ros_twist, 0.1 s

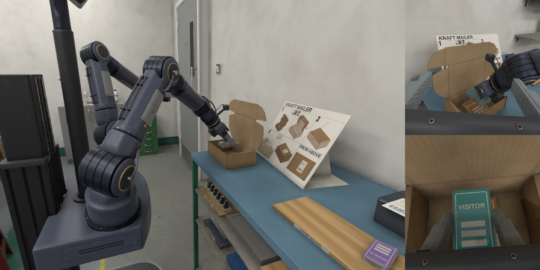R 582 126 92, 64 0 -77, 0 -100 0, 55. L 411 318 302, 76 -64 -7, -64 -77 -2, 110. Base. Camera 104 -805 406, 33 91 -26, 94 -35 0

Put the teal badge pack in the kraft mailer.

right_twist: {linear: {x: 0.002, y: -0.005, z: -0.124}, angular: {x: 0.00, y: 0.00, z: 0.00}}
right_gripper: {position: 0.045}
left_twist: {linear: {x: 0.000, y: 0.000, z: 0.000}, angular: {x: 0.00, y: 0.00, z: 0.00}}
left_gripper: {position: 0.110}
cmd_vel: {linear: {x: 0.000, y: 0.000}, angular: {z: 0.00}}
